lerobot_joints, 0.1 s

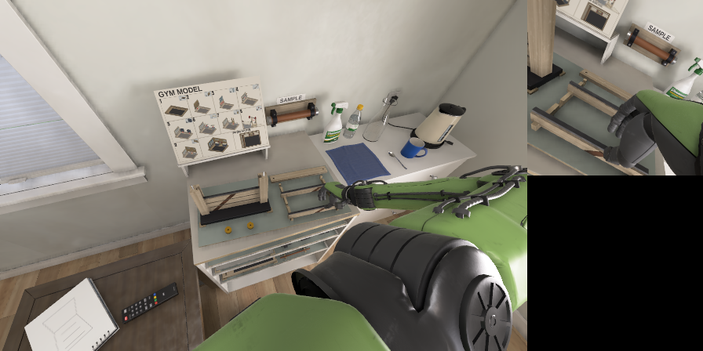R joints -51 75 101 -17 95, 317 -470 91, 5 12 -99, 94 -34 0, 22, tips 15 28 125, 24 65 125, 6 66 125, -10 40 66. Torso joints 883. Base. Head -33 52. Camera 113 -41 782, 52 -34 -79, -55 -84 0
{"j1.pos": -51.1, "j2.pos": 75.2, "j3.pos": 101.3, "j4.pos": -17.5, "j5.pos": 95.2, "grip.pos": 23, "thumb_x.pos": 14.9, "thumb_y.pos": 28.3, "thumb_z.pos": 124.5, "index_x.pos": 24.0, "index_y.pos": 65.4, "index_z.pos": 125.2, "middle_x.pos": 6.2, "middle_y.pos": 65.6, "middle_z.pos": 125.3, "ring_x.pos": -9.9, "ring_y.pos": 40.1, "ring_z.pos": 65.9, "t1.pos": 883.3, "forward.pos": 0.0, "left.pos": 0.0, "turn_left.pos": 0.0, "pan.pos": -33.1, "tilt.pos": 51.9}

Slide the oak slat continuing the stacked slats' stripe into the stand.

{"j1.pos": -51.5, "j2.pos": 76.1, "j3.pos": 101.7, "j4.pos": -17.9, "j5.pos": 96.1, "grip.pos": 23, "thumb_x.pos": 15.0, "thumb_y.pos": 28.4, "thumb_z.pos": 124.6, "index_x.pos": 24.2, "index_y.pos": 65.5, "index_z.pos": 125.4, "middle_x.pos": 6.2, "middle_y.pos": 65.8, "middle_z.pos": 125.4, "ring_x.pos": -9.9, "ring_y.pos": 40.1, "ring_z.pos": 66.2, "t1.pos": 875.1, "forward.pos": 0.0, "left.pos": 0.0, "turn_left.pos": 0.0, "pan.pos": -33.0, "tilt.pos": 51.9}
